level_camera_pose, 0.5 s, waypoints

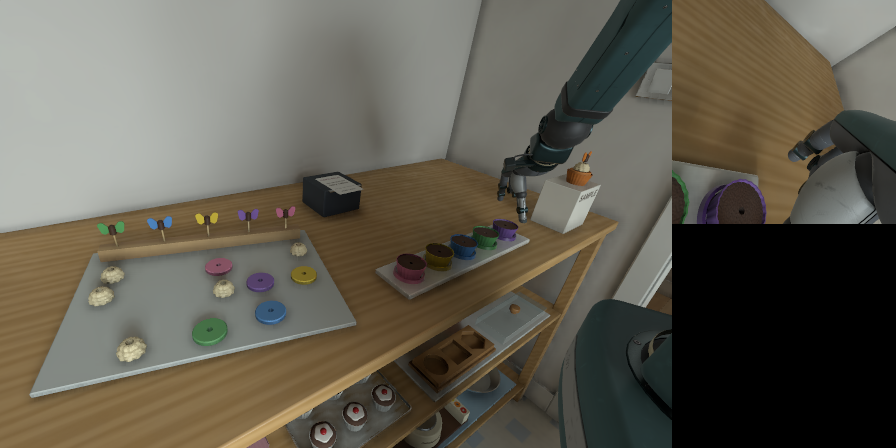R 435 304 719, 17 99 0, 1 0 100, 72, tips 15 -12 123, 15 105 124, 6 43 74. Base. Camera 1213, 3 47 88, 100 -7 0
R609576430517599500501500600072t500500500i500500500m500500500 B500500500

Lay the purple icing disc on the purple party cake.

R589576421515599502491500600038t500523490i501476488
